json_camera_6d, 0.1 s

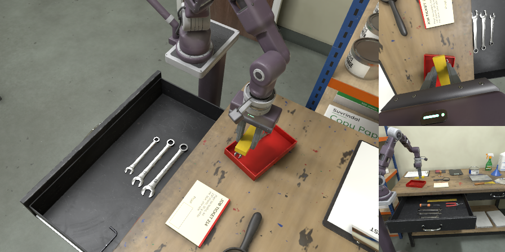R 153 37 862, -1 60 80, -85 -43 31, 31. Camera 972, 0 -59 -80
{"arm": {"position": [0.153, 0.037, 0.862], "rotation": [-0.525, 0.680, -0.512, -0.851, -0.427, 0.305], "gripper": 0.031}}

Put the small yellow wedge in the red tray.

{"arm": {"position": [0.187, 0.053, 0.882], "rotation": [-0.604, 0.639, -0.476, -0.797, -0.486, 0.358], "gripper": 0.025}}
